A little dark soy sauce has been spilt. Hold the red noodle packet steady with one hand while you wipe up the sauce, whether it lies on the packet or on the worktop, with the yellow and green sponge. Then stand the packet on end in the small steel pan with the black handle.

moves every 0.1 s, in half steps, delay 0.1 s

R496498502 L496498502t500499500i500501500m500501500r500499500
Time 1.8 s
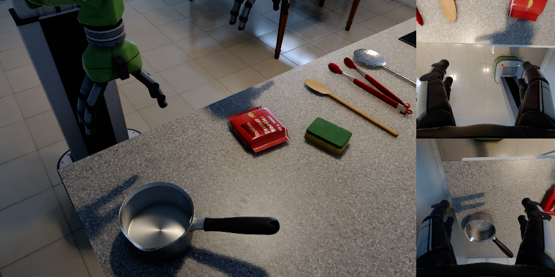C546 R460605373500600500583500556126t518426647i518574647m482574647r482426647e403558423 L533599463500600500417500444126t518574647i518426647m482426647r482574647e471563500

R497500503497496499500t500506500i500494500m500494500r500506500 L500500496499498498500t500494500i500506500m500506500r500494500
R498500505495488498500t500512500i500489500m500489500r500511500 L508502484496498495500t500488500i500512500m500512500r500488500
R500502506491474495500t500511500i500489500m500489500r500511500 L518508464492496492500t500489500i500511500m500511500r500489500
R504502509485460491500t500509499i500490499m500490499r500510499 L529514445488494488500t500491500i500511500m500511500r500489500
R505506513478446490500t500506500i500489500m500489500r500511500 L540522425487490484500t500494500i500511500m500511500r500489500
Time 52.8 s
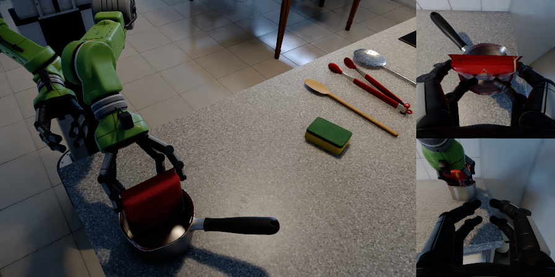C546 R424629376544518412411498455013t518485646i518514647m482515647r482486647e337609479 L472625341542565437416500445108t518561646i518436646m482477645r482522645e440594457

Lt500501500i500499500m500496500r500504500
Lt500504500i500493501m500486501r500514501
Lt500507500i500488500m500475501r500525501
Lt501511500i500492500m500466501r500533501
Lt501507501m500467500r500534500
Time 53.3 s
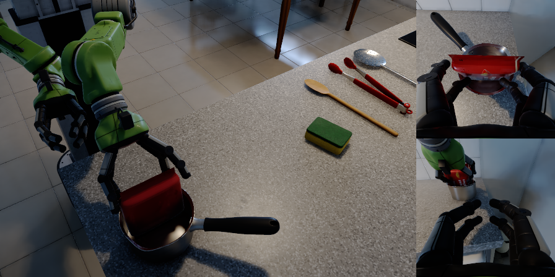C546 R424629376544518412411498455013t518485646i518514647m482515647r482486647e337609479 L473625341542565437416500445126t518568645i518426646m482458647r482542647e440594457

Li500501501m500476500r500525500
Lt500503501m500485500r500515499
Lt500502500
Lt500500501m500498500
Lt500499500
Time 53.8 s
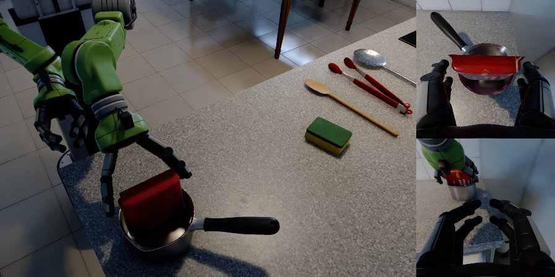C546 R424629376544518412411498455013t518485646i518514647m482515647r482486647e337609479 L473625341542565437416500445126t519575646i518426647m482425647r482574647e440594457

Lt500499500
hold
hold
L497494508
L495488513
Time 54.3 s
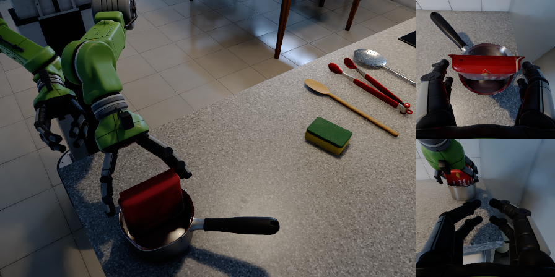C546 R424629376544518412411498455013t518485646i518514647m482515647r482486647e337609479 L473625341542565437416500445126t519574647i518426647m482426647r482574647e440594457

L489480520
L484470528
L477462538
L472456546
L465452556501502502500
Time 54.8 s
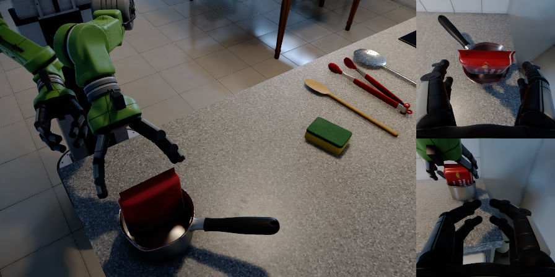C546 R424629376544518412411498455013t518485646i518514647m482515647r482486647e337609479 L469619348542565437416500445126t519574647i518426647m482426647r482574647e438597462

L461448562
L462452564500500500500
L464458558
L473470544
L481480527
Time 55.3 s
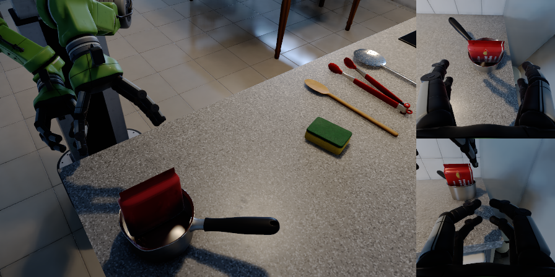C546 R424629377544517412411498455013t518485646i518514647m482515647r482486647e337610479 L459607362541565436416499446126t519574647i518426647m482426647r482574647e434600471

L491490515
hold
hold
hold
hold
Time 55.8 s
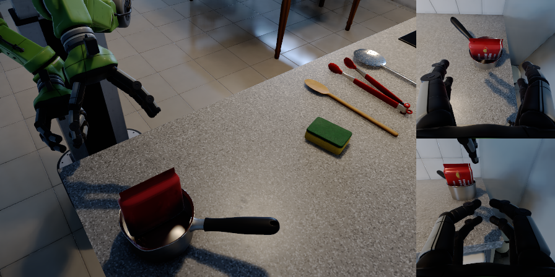C546 R424629376544518412411498455013t518485646i518514647m482515647r482486647e337610479 L457606365541565436416500446126t519574647i518426647m482426647r482574647e433600473

hold
hold
hold
hold
hold
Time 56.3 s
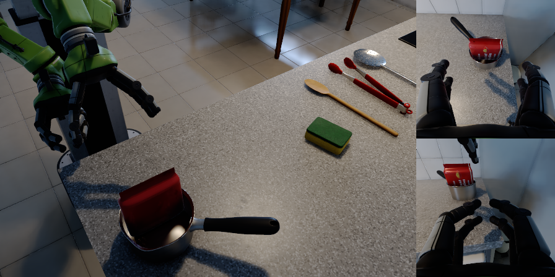C546 R424629376544518412411498455013t518485646i518514647m482515647r482486647e337610479 L457606365541565436416500446126t519574647i518426647m482426647r482574647e433600473

hold
hold
hold
hold
hold
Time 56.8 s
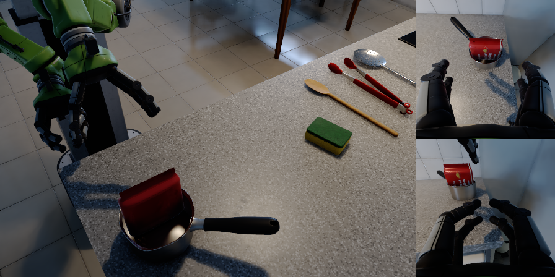C546 R424629376544518412411498455013t518485646i518514647m482515647r482486647e337610479 L457606365541565436416500446126t519574647i518426647m482426647r482574647e433600473

hold
hold
hold
hold
hold
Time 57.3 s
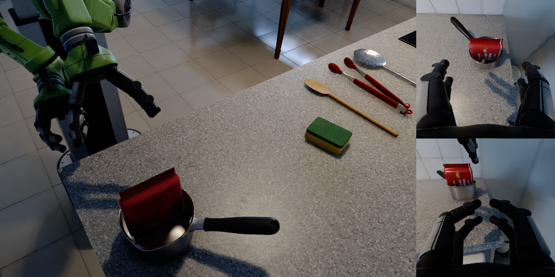C546 R424629376544518412411498455013t518485646i518514647m482515647r482486647e337610479 L457606365541565436416500446126t519574647i518426647m482426647r482574647e433600473

done
